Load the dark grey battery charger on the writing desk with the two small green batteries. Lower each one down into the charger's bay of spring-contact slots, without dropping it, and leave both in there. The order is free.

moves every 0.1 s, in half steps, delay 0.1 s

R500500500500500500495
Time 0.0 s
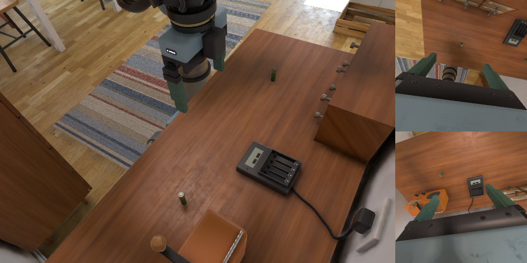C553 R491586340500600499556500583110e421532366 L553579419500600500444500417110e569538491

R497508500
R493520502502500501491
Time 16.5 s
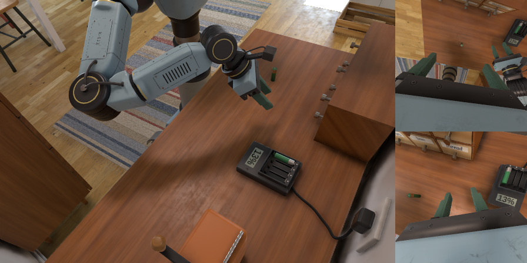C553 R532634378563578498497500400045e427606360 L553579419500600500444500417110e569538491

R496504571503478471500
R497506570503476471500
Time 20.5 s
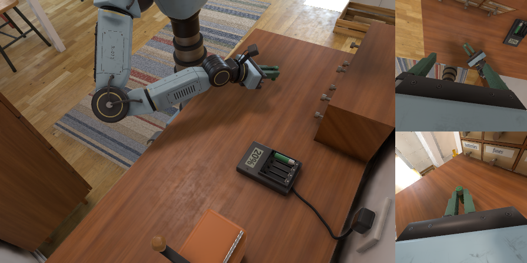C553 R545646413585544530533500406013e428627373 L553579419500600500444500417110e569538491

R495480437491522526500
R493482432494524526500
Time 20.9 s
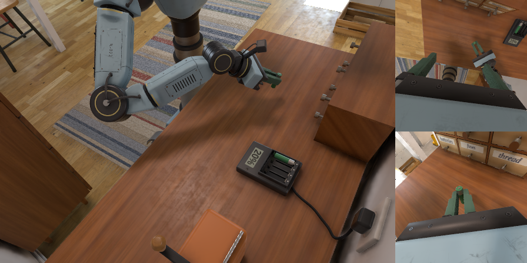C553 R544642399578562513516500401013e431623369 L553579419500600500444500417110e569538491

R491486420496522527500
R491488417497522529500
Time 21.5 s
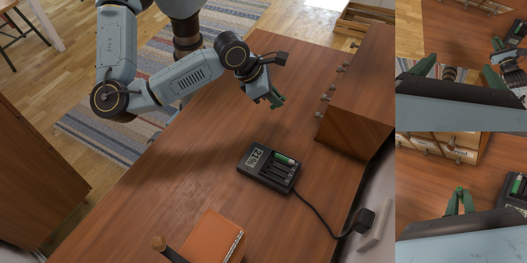C553 R540639371555583495490500400013e438614362 L553579419500600500444500417110e569538491

R488496417504524527500
R488498420504524527500
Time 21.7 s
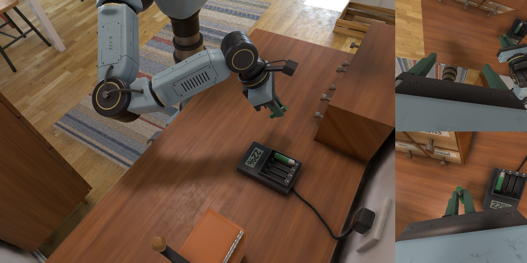C553 R538638362546588492481501402013e441611361 L553579419500600500444500417110e569538491

R487500425504522527500
R489500429507522526500
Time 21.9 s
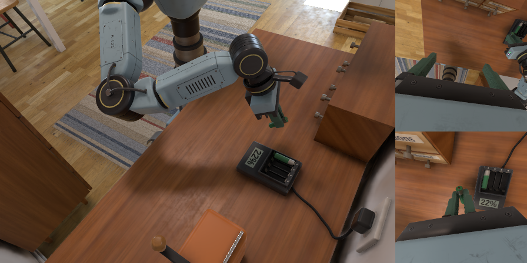C553 R537638353536593490473500404013e445609360 L553579419500600500444500417110e569538491

R488502433507522526500
R488504439508522525500
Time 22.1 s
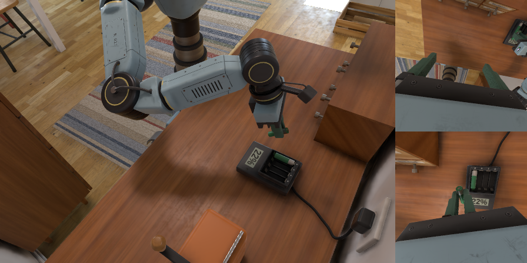C553 R535638346525596491465501406013e450607359 L553579419500600500444500417110e569538491

R489508444510524526500
R491508451511522525500
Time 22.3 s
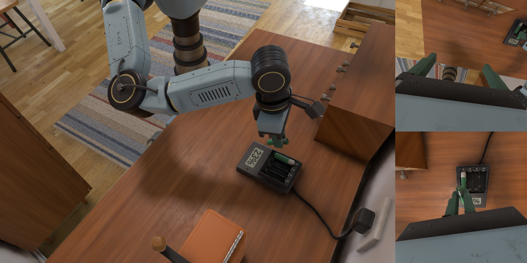C553 R534639340515599493456501410013e455605359 L553579419500600500444500417110e569538491

R492512460511522522500
R492516465509520520500
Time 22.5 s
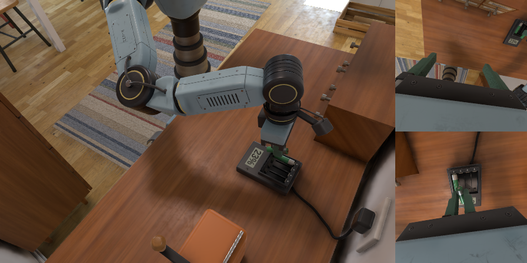C553 R533640335506600497449501414013e460603359 L553579419500600500444500417110e569538491

R495516478507512514500
R499514489
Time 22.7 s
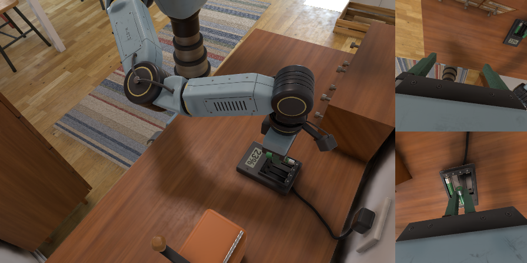C553 R532642332500600500444501417013e464602360 L553579419500600500444500417110e569538491

R498508496
hold
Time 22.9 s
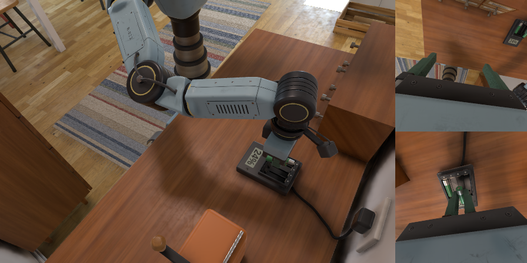C553 R532643332500600500444500417013e464602360 L553579419500600500444500417110e569538491

hold
hold
hold
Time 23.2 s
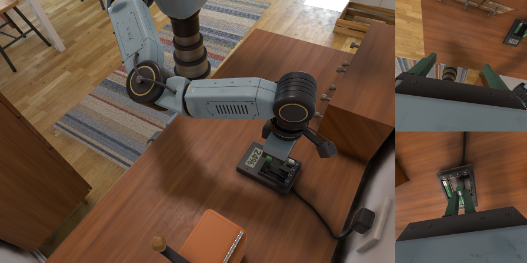C553 R532643332500600500444500417013e464602360 L553579419500600500444500417110e569538491

R500512500500500500509
R503524500
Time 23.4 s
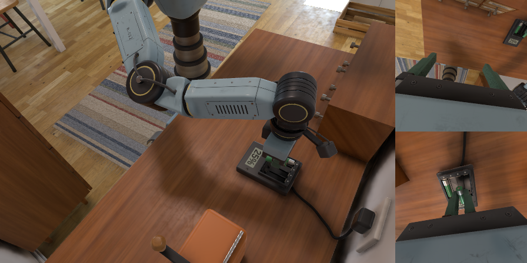C553 R532644332500600500444500417013e464602360 L553579419500600500444500417110e569538491

R504526498
R505520497
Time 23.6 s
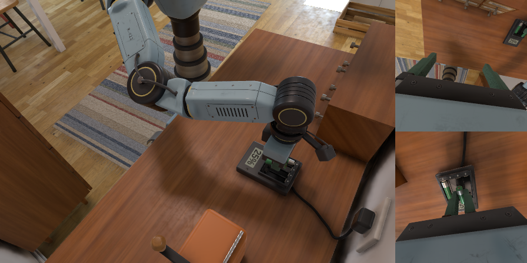C553 R533647332500600500444500417014e464603360 L553579419500600500444500417110e569538491

R504520498
R504520498500500500509
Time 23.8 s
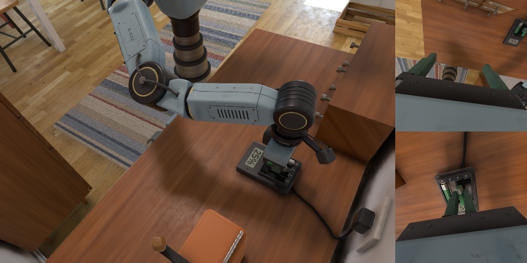C553 R533649331500600500444500417014e465604361 L553579419500600500444500417110e569538491

R507514495
R511506493
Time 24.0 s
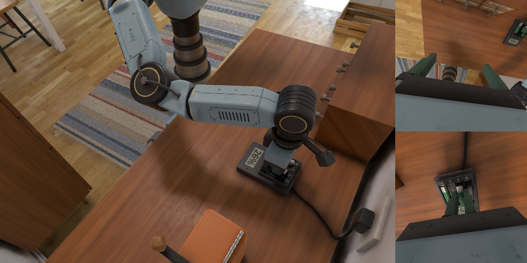C553 R534651331500600501444501417014e466604361 L553579419500600500444500417110e569538491

R509500495
hold
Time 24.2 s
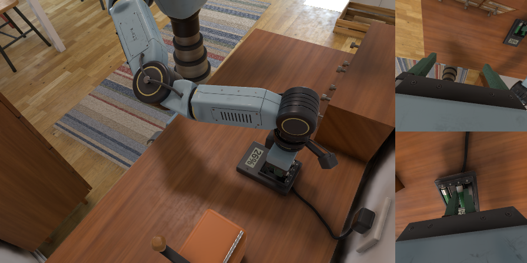C553 R535651330500600500444500417014e467604362 L553579419500600500444500417110e569538491

hold
hold
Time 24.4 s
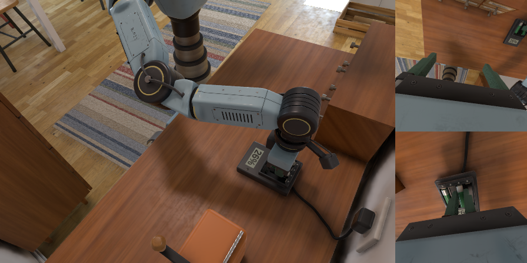C553 R535651330500600500445500417014e467604362 L553579419500600500444500417110e569538491

R500500500500500500510
R500500500500500500507
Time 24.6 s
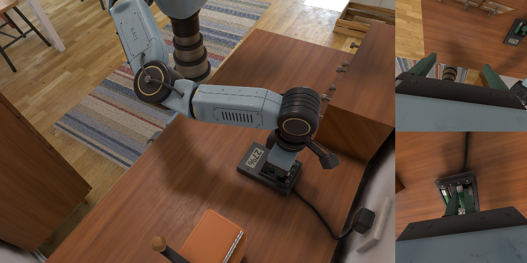C553 R535651330500600500445500417019e467604362 L553579419500600500444500417110e569538491

hold
hold
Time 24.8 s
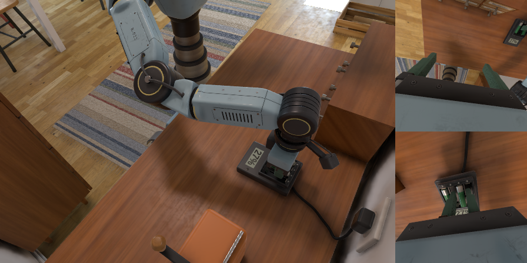C553 R535651330500600500445500417021e467604362 L553579419500600500444500417110e569538491

R497490500
R492474504
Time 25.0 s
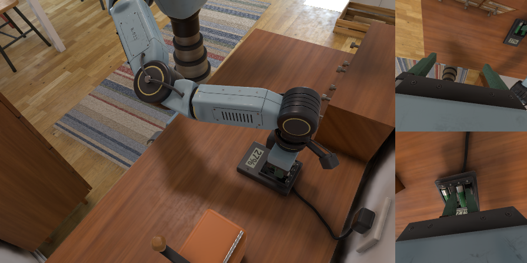C553 R535650330500600500445500417021e467603361 L553579419500600500444500417110e569538491

R485470509
R476480517
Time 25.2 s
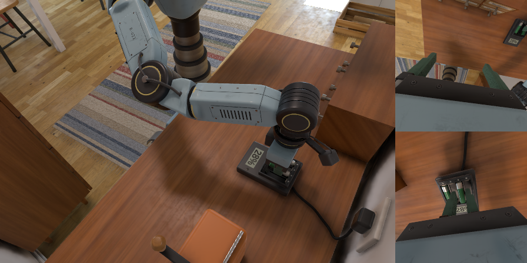C553 R533647331500600500445500417021e465603360 L553579419500600500444500417110e569538491

R474490515
R485496509
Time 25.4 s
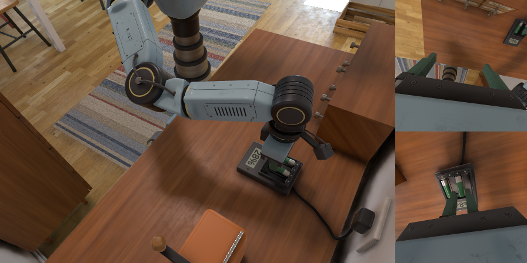C553 R530645333500600500445500417021e461603360 L553579419500600500444500417110e569538491

hold
hold
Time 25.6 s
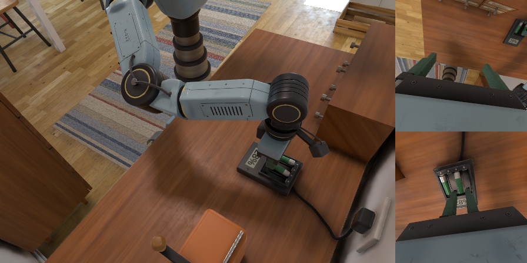C553 R530645333500600500444500417021e460603360 L553579419500600500444500417110e569538491

R501500498500500500479
hold
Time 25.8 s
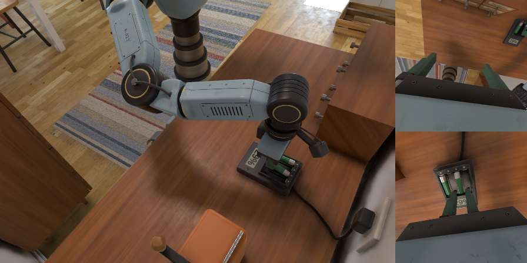C553 R530645333500600500444500417021e460603360 L553579419500600500444500417110e569538491

hold
hold
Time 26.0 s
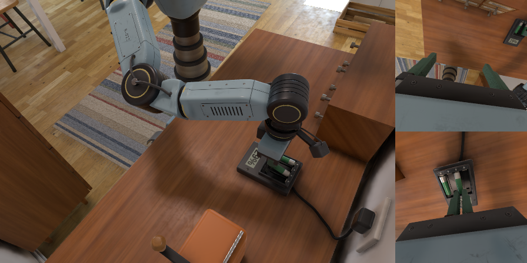C553 R530645333500600500444500417000e461603360 L553579419500600500444500417110e569538491

hold
hold
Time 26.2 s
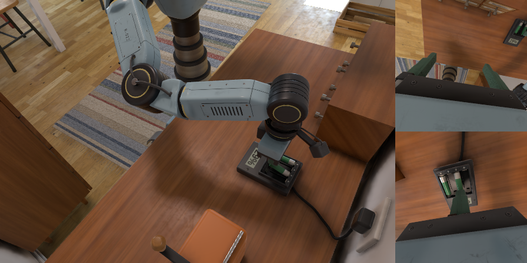C553 R530645333500600500444500417000e461603360 L553579419500600500444500417110e569538491

R500508500
R503516500
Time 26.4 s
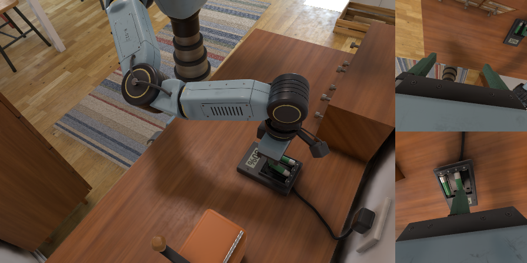C553 R530646333500600500444500417000e461604360 L553579419500600500444500417110e569538491

R503518500
R501516498
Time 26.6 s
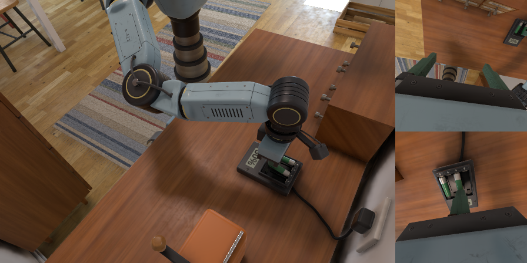C553 R530648333500600500444500417000e461604360 L553579419500600500444500417110e569538491

R501518498
R501518498
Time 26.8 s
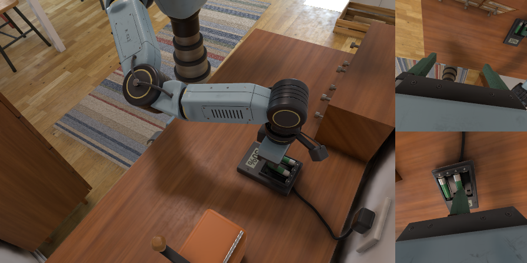C553 R530650333500600500445500417000e461605360 L553579419500600500444500417110e569538491

hold
hold
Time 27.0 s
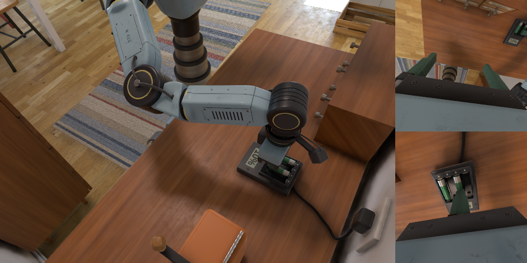C553 R530650333501600500444500417000e461605360 L553579419500600500444500417110e569538491

hold
R499488502
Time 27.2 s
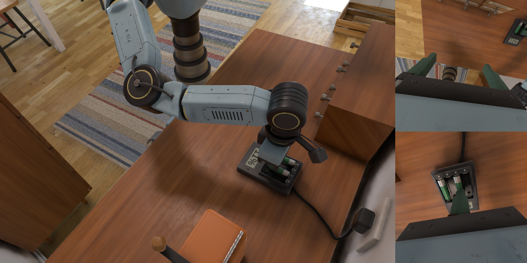C553 R530650333501600500445500417000e461605360 L553579419500600500444500417110e569538491

R497468503500500500540
R492438506500500500540
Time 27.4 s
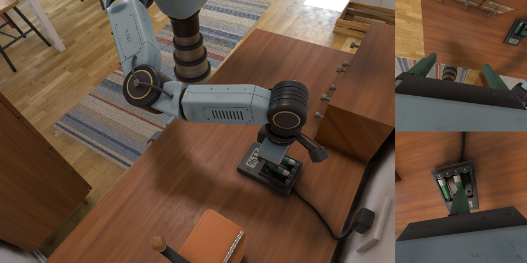C553 R530647333500600500444500417000e461604360 L553579419500600500444500417110e569538491

R484418513500500500540e484464482
R472416524500500500540e465448474
